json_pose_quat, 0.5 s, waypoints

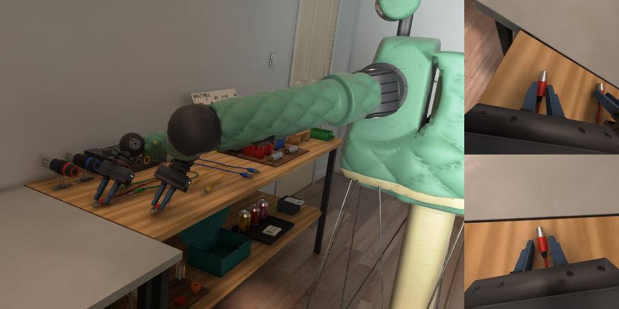R 842 476 21, 5 63 -77, 99 7 12, 30. L 647 431 40, 13 58 -80, 97 10 23, 17. Camera -133 1513 607, 43 -86 -28, -88 -46 9
{"right": {"position": [0.842, 0.476, 0.021], "rotation": [0.206, -0.628, -0.701, -0.267], "gripper": 0.030}, "left": {"position": [0.647, 0.431, 0.040], "rotation": [0.145, -0.610, -0.727, -0.280], "gripper": 0.017}}

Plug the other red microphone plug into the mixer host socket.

{"right": {"position": [0.841, 0.475, 0.023], "rotation": [0.206, -0.628, -0.702, -0.266], "gripper": 0.000}, "left": {"position": [0.647, 0.432, 0.040], "gripper": 0.000}}
